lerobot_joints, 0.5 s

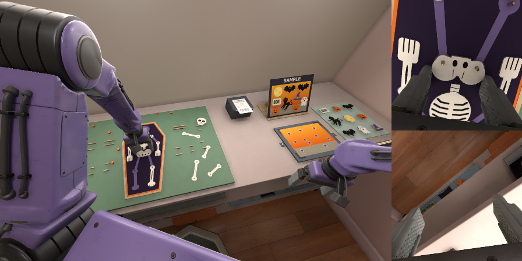R joints 162 24 -3 127 -25 -44 31, 399 -304 898, 0 0 -100, 0 100 0, 94. L joints 143 1 -20 120 32 -30 -2, 406 361 829, -1 0 -100, -48 88 1, 66. Torso joints 698. Base. Head 16 50. Camera 124 22 1409, 61 18 -77, 28 -96 0
{"right_j1.pos": 161.7, "right_j2.pos": 23.6, "right_j3.pos": -2.6, "right_j4.pos": 127.0, "right_j5.pos": -24.9, "right_j6.pos": -44.2, "right_j7.pos": 31.2, "right_grip.pos": 100, "left_j1.pos": 142.7, "left_j2.pos": 1.2, "left_j3.pos": -19.5, "left_j4.pos": 120.3, "left_j5.pos": 32.0, "left_j6.pos": -30.4, "left_j7.pos": -2.4, "left_grip.pos": 70, "t1.pos": 698.0, "forward.pos": 0.0, "left.pos": 0.0, "turn_left.pos": 0.0, "pan.pos": 16.4, "tilt.pos": 50.3}

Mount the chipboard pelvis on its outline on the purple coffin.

{"right_j1.pos": 161.7, "right_j2.pos": 23.6, "right_j3.pos": -2.5, "right_j4.pos": 126.9, "right_j5.pos": -24.9, "right_j6.pos": -44.3, "right_j7.pos": 31.2, "right_grip.pos": 100, "left_j1.pos": 142.9, "left_j2.pos": 1.6, "left_j3.pos": -19.4, "left_j4.pos": 120.4, "left_j5.pos": 31.9, "left_j6.pos": -29.9, "left_j7.pos": -2.9, "left_grip.pos": 82, "t1.pos": 697.9, "forward.pos": 0.0, "left.pos": 0.0, "turn_left.pos": 0.0, "pan.pos": 16.4, "tilt.pos": 50.3}
